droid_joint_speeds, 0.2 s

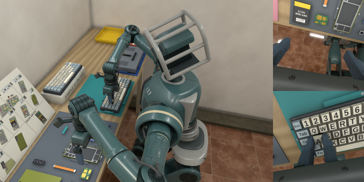R joints 108 34 -104 124 -80 78 -91, 343 -91 51, 1 0 -100, -4 -100 0, 18. L joints 10 111 18 125 -57 99 -141, 289 344 205, 0 0 -100, 0 -100 0, 110. Torso joints 263. Base. Camera 35 795 887, 14 -76 -64, -97 -22 4

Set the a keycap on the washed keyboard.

[-0.02, 0.00, 0.01, 0.02, 0.01, 0.01, -0.13, 0.88, 0.00, 0.00, 0.00, 0.00, 0.00, 0.00, 0.00, 0.00, 0.000, 0.000, 0.000, 0.00]
